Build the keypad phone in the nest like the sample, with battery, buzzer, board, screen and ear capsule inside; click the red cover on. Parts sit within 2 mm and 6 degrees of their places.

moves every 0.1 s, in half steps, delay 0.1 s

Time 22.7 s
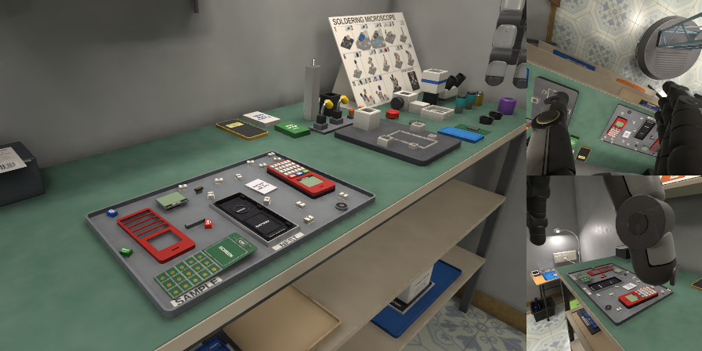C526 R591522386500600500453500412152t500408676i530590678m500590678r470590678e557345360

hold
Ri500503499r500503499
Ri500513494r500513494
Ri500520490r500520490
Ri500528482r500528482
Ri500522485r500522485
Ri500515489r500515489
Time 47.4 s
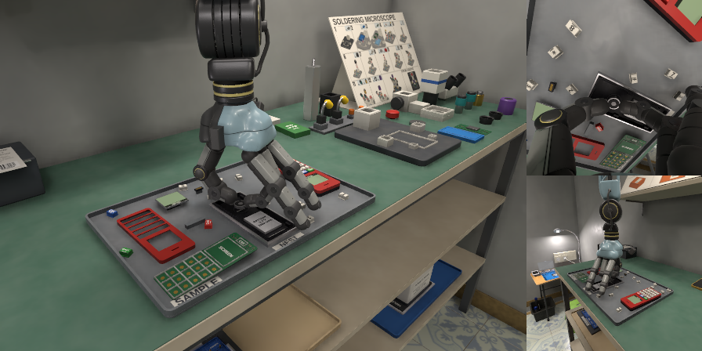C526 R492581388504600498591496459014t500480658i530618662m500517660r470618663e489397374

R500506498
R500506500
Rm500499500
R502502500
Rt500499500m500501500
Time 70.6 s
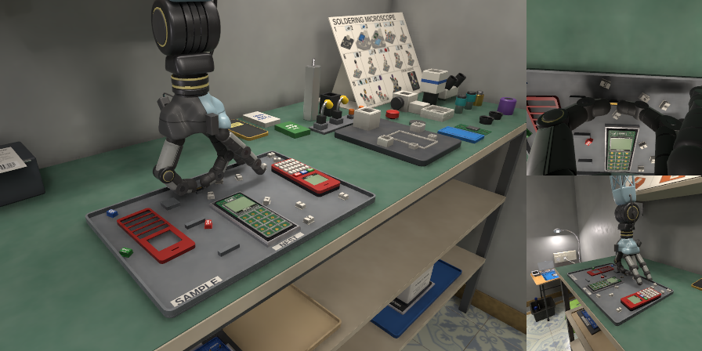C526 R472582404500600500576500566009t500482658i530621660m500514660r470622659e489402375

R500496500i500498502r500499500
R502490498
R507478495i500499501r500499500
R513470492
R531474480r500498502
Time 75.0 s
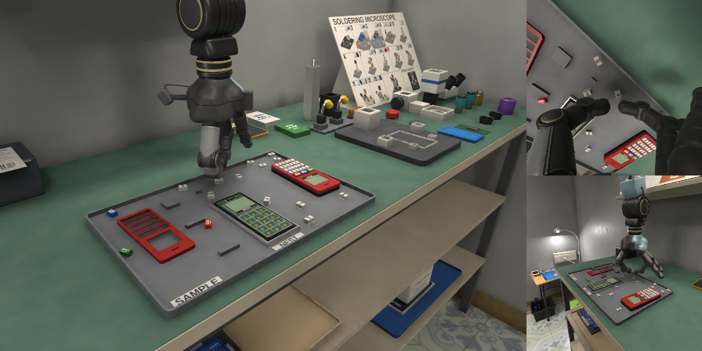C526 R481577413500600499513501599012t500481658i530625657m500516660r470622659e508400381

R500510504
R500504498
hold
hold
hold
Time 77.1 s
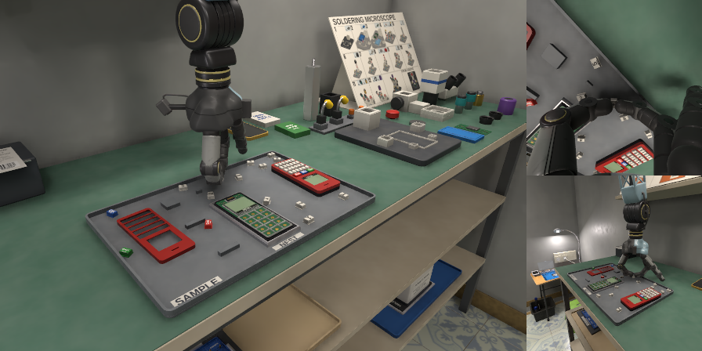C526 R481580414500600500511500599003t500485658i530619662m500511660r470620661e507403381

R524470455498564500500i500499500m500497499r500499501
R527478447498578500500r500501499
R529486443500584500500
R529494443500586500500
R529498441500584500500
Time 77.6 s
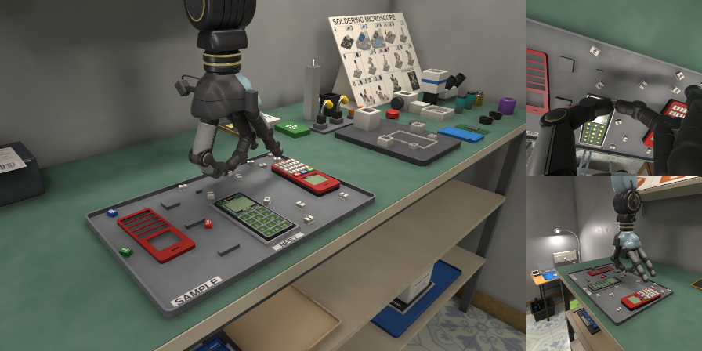C526 R486573402500600500565500576003t500485658i530617663m500511661r470618663e500391377

R531500443500584500500
R531500443498584500500
R529500441498584500500
R529500443500584500500
R529504443500584500500
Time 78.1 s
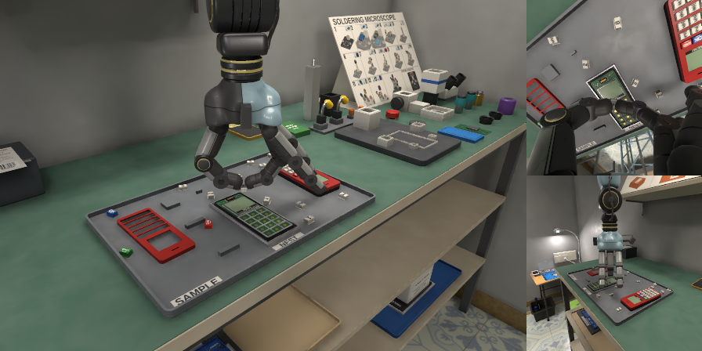C526 R495572386500600500600500504003t500485658i530617662m500511661r470618663e498388376

R529508441500584500500
R529512443498580500500e533512512
R526516451498572500500e540518515
R516520466500550500500e537524515
R510522481500528500500e523526511
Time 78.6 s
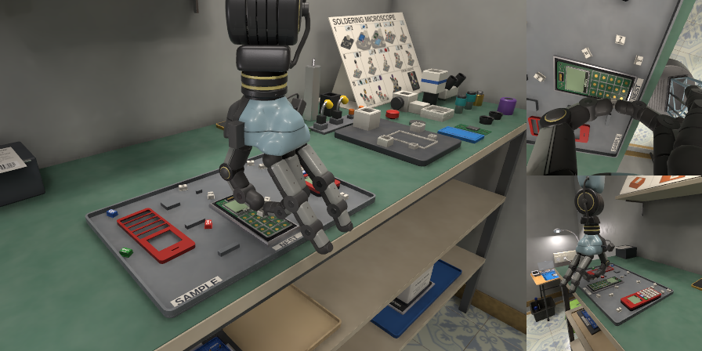C526 R502575371500600500575500433003t500485658i530617662m500511661r470618663e507390379

R503518492500512500500e513518508
R500512498e507510505
R500506500e502504502
R500504500e498504500
Re498502500
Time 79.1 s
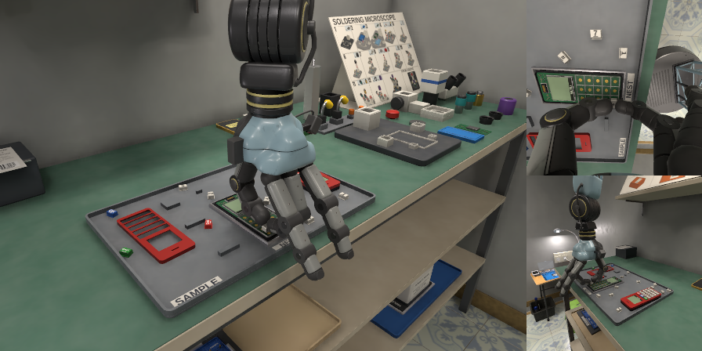C526 R503579369500600500565500424003t500485658i530617662m500511661r470618663e511395381

hold
hold
hold
hold
R500504498
R502508498
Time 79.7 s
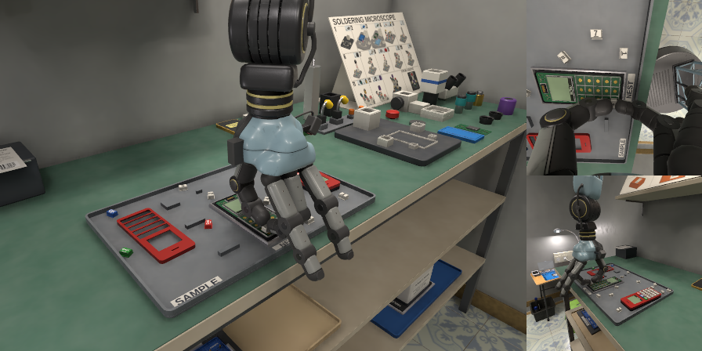C526 R503579369500600500565500424003t500485658i530617662m500511661r470618663e511395381

hold
R500504500t500501500m500498499r500502498
R500502500m500499500r500501499
Rt500499500m500501500r500501500
hold
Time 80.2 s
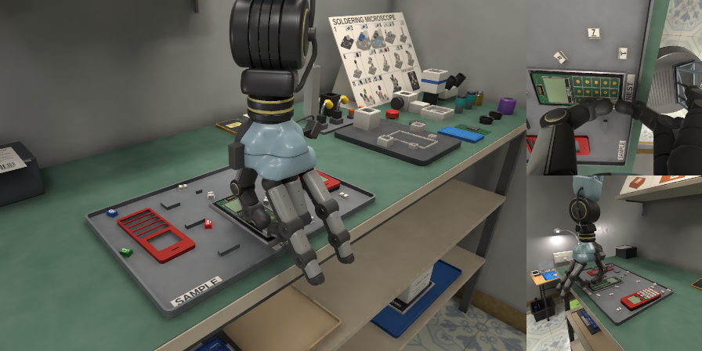C526 R504581368500600500565500424003t500485659i530617662m500511661r470617664e511396381

Rt500498500m500502500
Rt500497500i500502499m500503500r500503498
Rt500498500i500505497m500503500r500504497
Ri500505496r500505496
Rt500500499i500504497
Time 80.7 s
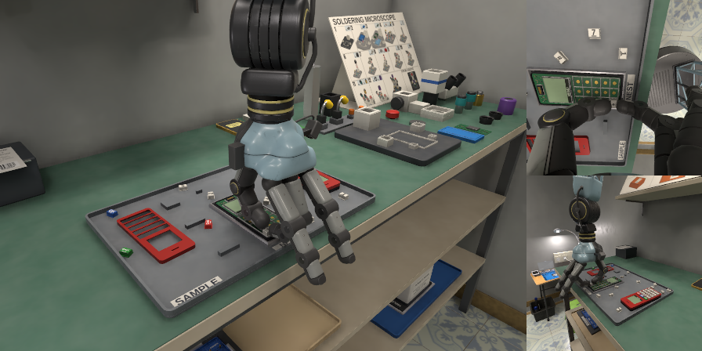C526 R504581368500600500565500424008t500483659i530620661m500514661r470620661e511397381

Ri500502498r500502498
R500498500i500505496m500500499r500502498
R500490500i500503497
R502482500r500503497
R506480503
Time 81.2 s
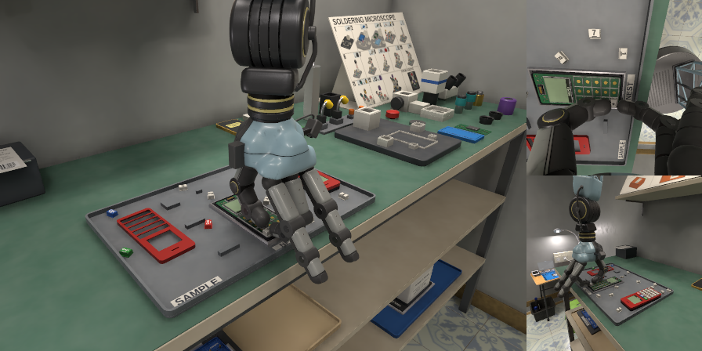C526 R504580369500600500565500424008t500483658i530624658m500515660r470622659e511396381

R515482508498500498500
R533486524496498498500
R550490536495496495500
R560498540495496495500
R556508539495498495500
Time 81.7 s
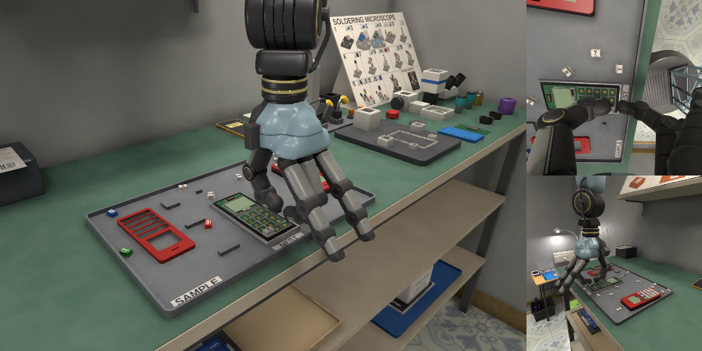C526 R511576373502600498566497425008t500483658i530625657m500515660r470622659e512391380

R541518529
R522524517498498498500
R507518505
R500510500
R500504498
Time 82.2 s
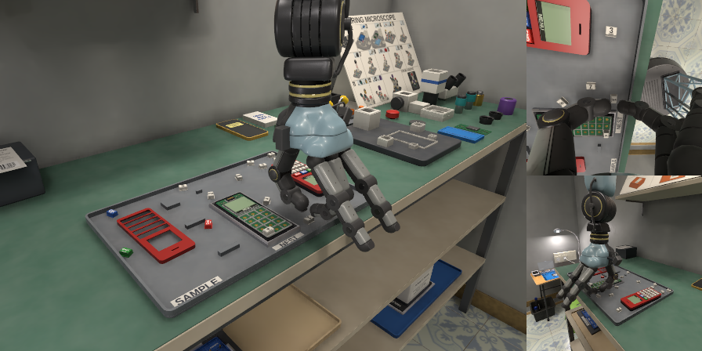C526 R520580380505600494567493427008t500483658i530625657m500515660r470622659e514395381

hold
hold
hold
hold
R500506500
R500512502t500501500m500499500r500503498
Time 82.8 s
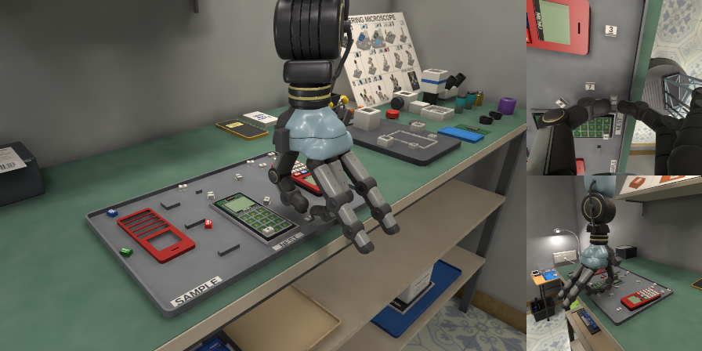C526 R520580379505600495567493426008t500483658i530625657m500515660r470622659e514395381

R500512500t500505500m500495500
R500508500
R500504500m500495500
Rt500499500m500499500
Rt500500499i500498502m500498498r500498502
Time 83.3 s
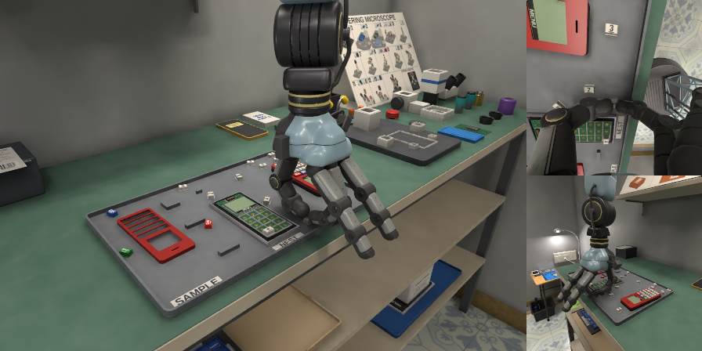C526 R520583380505600495567493426003t500486658i530625657m500512661r470624657e514398382

Ri500496504r500496504
Rt500501499i500495504m500498499r500495504
hold
R500494500i500499501r500498501
R500488500i500499501r500499501
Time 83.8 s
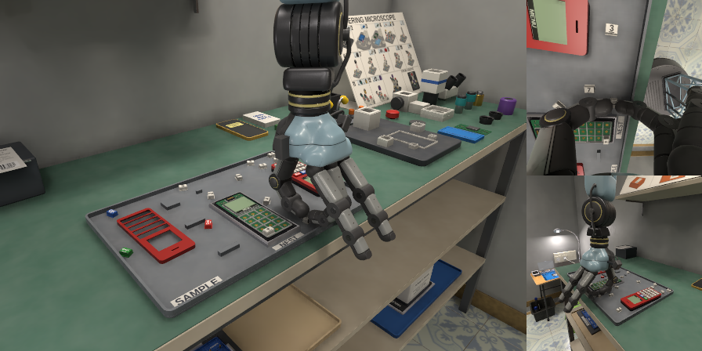C526 R520583380505600495567493426003t500485658i530620661m500511660r470619661e514398382

R498480500500494500500
R496474500500484500500i500499501
R490474499500464500500
R484478496500440500500
R478482497500422500500i500501499
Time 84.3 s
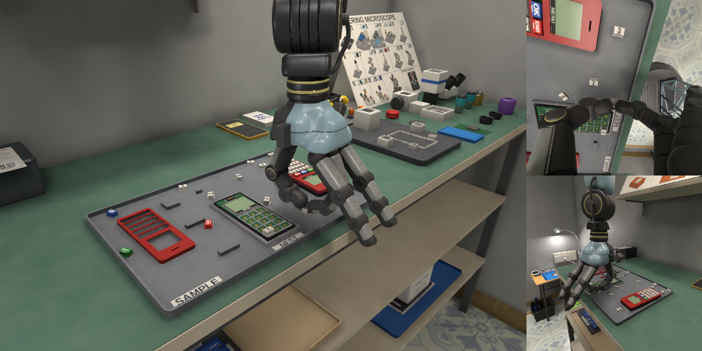C526 R519577380505600496577493437003t500485658i530620661m500511660r470619662e512393380

R476490495500412500500
R474496495500408500500
R474498497500408500500
R474500497500408500500
R476500495500408500500e450502484
